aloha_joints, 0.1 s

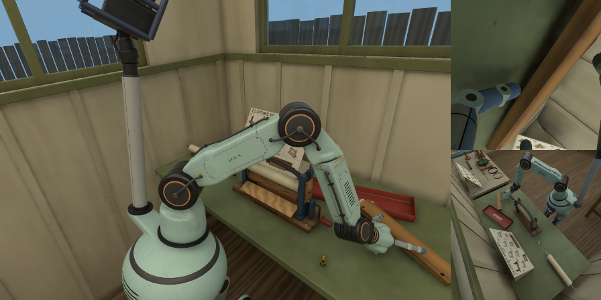R joints 52 49 104 131 42 -147, 441 -461 35, 75 -26 -60, 53 -30 79, 112, tips 0 -16 146, 76 44 144, -76 44 144. Torso joints 208. Base. Camera -347 -580 740, 57 68 -45, 74 -67 -8
[0.910, 0.852, 1.811, 2.279, 0.734, -2.564, 0.79, 0.000, -0.016, 0.146, 0.076, 0.044, 0.144, -0.076, 0.044, 0.144, 0.208, 0.000, 0.000, 0.000]

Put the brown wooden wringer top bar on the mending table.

[0.871, 0.860, 1.803, 2.332, 0.722, -2.583, 0.79, 0.000, -0.016, 0.146, 0.076, 0.044, 0.144, -0.076, 0.044, 0.144, 0.208, 0.000, 0.000, 0.000]
